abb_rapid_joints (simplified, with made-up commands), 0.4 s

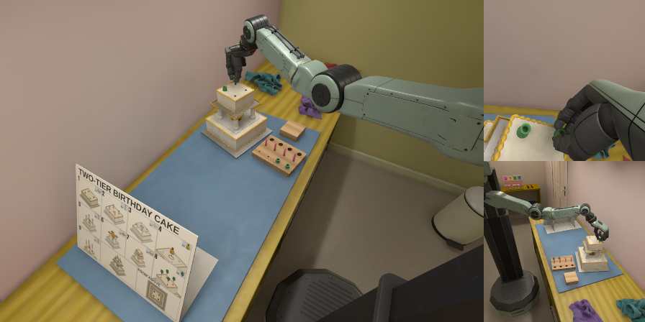R joints -62 67 36 -5 -64 8, 480 767 286, 2 4 -100, 58 82 4, 7, tips 19 41 148, 30 67 150, 8 69 149, -14 51 68. Torso joints 679. Base. Camera -300 294 790, 57 32 -75, 49 -87 -1
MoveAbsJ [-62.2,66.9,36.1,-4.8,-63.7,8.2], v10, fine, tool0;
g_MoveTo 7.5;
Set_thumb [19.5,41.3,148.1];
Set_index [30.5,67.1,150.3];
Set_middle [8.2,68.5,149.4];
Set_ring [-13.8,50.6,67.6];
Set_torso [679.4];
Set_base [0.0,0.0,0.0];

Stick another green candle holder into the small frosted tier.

MoveAbsJ [-62.2,66.5,34.2,-4.9,-61.3,8.5], v40, fine, tool0;
g_MoveTo 0.0;
Set_thumb [20.4,52.8,144.7];
Set_index [29.1,60.5,148.1];
Set_middle [7.8,62.9,147.6];
Set_ring [-13.8,50.7,67.6];
